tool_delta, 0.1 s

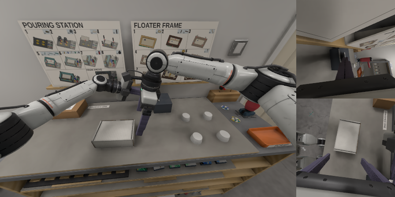R -39 330 304, -26 97 -2, -7 0 100, 128. L -7 317 498, 84 43 34, 44 -90 4, 0. Base. Head -12 35. Camera 1290, 0 58 81, 100 0 0

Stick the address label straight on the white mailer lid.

R500500500 L499494457500499501499 B500500500 E500500
